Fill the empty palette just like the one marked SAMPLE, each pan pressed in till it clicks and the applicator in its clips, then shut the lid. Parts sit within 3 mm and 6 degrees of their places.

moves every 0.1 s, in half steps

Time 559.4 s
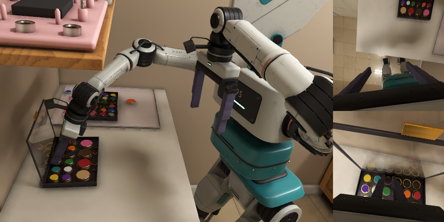C529 R423667442462592494483500599025e486588509 L538603425500600500460500592128e569553359

R501506498
R501506498
hold
hold
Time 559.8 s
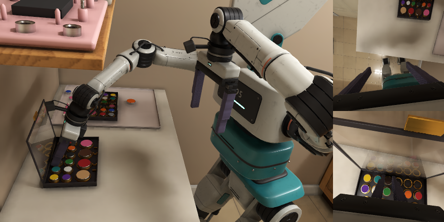C529 R423668442462592494483500599025e486589509 L538603425500600500460500592128e569553359

hold
R500500500500500500515
R500500500500500500503
hold
hold
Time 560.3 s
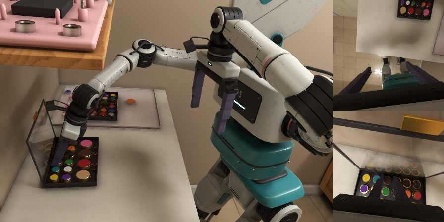C529 R423668442462592494483500599028e486589509 L538603425500600500460500592128e569553359

hold
hold
hold
hold
hold
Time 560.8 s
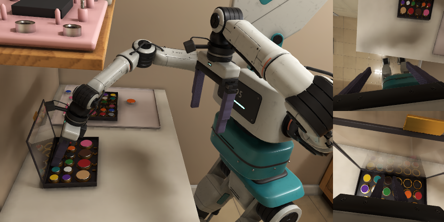C529 R423668442462592494483500599028e486589509 L538603425500600500460500592128e569553359

R500480500
R498462506
R493458534
R489468567500502500500
